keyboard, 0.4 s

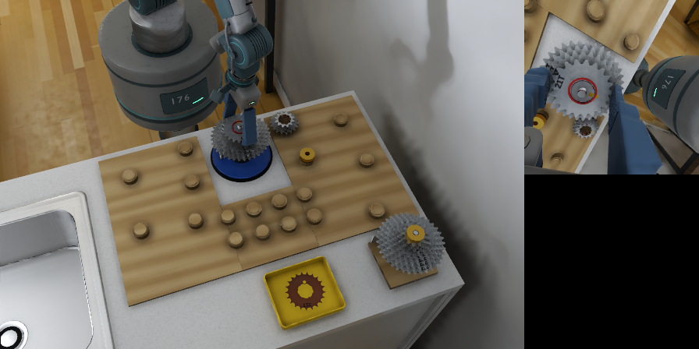R -74 1030 849, -20 98 6, -49 -15 86, 85. Base. Camera 1160, 0 84 55, 100 0 0

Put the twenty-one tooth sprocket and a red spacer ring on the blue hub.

> f13 x8
